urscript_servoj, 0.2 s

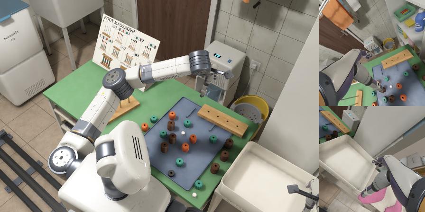R joints -33 69 76 117 86 -97 7, 354 -518 272, 0 0 -100, 100 0 0, 96, tips 15 -12 123, 21 106 124, 4 106 125, -13 107 122, -28 104 102. L joints 102 4 -69 72 60 -98 61, 623 -51 345, 0 0 -100, -100 0 0, 96, tips 15 12 123, 24 -105 124, 6 -106 125, -10 -40 67, -22 -39 61. Torso joints 672. Base. Camera -203 -269 1186, 57 31 -76, 48 -88 0
servoj([-0.5722, 1.2120, 1.3191, 2.0354, 1.4976, -1.6966, 0.1165]) # right
rq_move(0) # right
set_thumb([0.015, -0.012, 0.123]) # right
set_index([0.021, 0.106, 0.124]) # right
set_middle([0.004, 0.106, 0.125]) # right
set_ring([-0.013, 0.107, 0.122]) # right
set_little([-0.028, 0.104, 0.102]) # right
servoj([1.7748, 0.0749, -1.2105, 1.2488, 1.0461, -1.7110, 1.0560]) # left
rq_move(0) # left
set_thumb([0.015, 0.012, 0.123]) # left
set_index([0.024, -0.105, 0.124]) # left
set_middle([0.006, -0.106, 0.125]) # left
set_ring([-0.010, -0.040, 0.067]) # left
set_little([-0.022, -0.039, 0.061]) # left
set_torso([0.672])
set_base([0.000, 0.000, 0.0000])

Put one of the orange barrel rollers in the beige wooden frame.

servoj([-0.5721, 1.2133, 1.3190, 2.0366, 1.4977, -1.6968, 0.1186]) # right
servoj([1.7545, 0.1059, -1.2052, 1.2973, 1.0470, -1.7112, 1.0749]) # left
rq_move(35) # left
set_thumb([0.015, 0.000, 0.124]) # left
set_index([0.024, -0.090, 0.125]) # left
set_middle([0.006, -0.094, 0.125]) # left
set_ring([-0.010, -0.040, 0.066]) # left
set_little([-0.021, -0.039, 0.059]) # left
